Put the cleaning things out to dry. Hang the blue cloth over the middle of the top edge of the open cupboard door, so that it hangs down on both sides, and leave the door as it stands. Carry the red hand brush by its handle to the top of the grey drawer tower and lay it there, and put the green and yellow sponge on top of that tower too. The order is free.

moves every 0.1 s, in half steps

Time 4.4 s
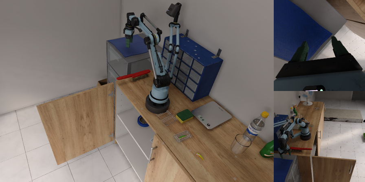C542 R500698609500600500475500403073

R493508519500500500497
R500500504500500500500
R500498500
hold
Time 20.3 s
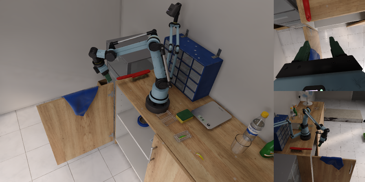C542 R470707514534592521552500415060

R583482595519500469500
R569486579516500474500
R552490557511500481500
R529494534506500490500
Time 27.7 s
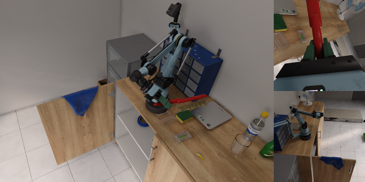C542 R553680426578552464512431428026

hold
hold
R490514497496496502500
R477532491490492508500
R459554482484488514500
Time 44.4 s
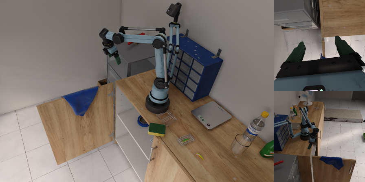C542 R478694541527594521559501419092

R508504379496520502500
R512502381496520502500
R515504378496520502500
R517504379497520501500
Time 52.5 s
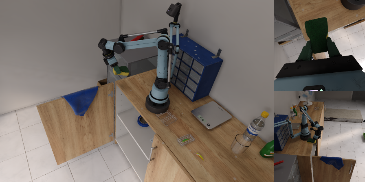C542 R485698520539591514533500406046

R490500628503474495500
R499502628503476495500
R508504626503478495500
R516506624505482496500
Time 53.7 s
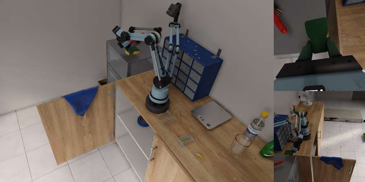C542 R505702592544585530556500417046

R567522602504500493500
R551544578503500495500
R529568545
R510568518
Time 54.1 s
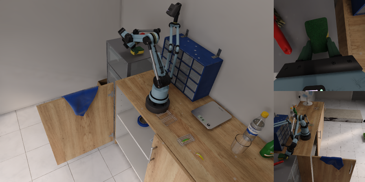C542 R514712605546583531556499417046

R501548505503500499540
R500522500502500501540
R498508499500500500540
R500502500500500500540
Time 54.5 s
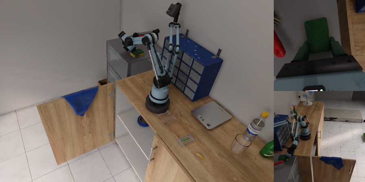C542 R514716605546583531556500417070

R500500500500500500531
hold
hold
hold
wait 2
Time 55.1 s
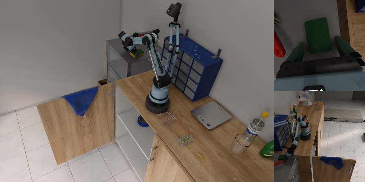C542 R514716605546583531556500417094

R493480496
R488458488
R478432475
R469418462
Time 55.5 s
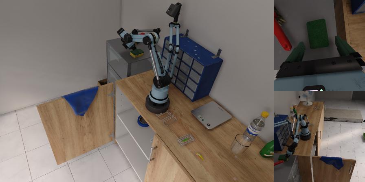C542 R511707602546583531556500417094

R458416446
R452426436
R448434428
R448440428
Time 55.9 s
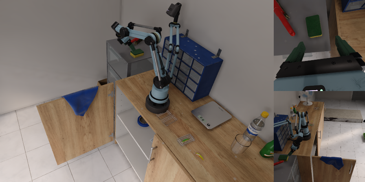C542 R501692589546583531556500417094

R457452439
R469466455
R482480475
hold
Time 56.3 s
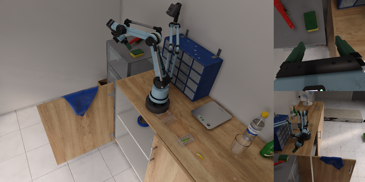C542 R496686582546583531556500417094

hold
hold
hold
hold
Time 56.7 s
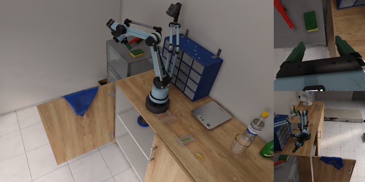C542 R496686582546583531556500417094

hold
hold
hold
hold
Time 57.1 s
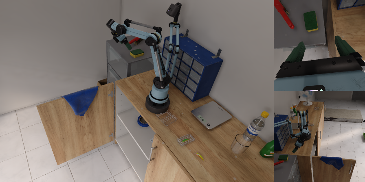C542 R496686582546583531556500417094

done
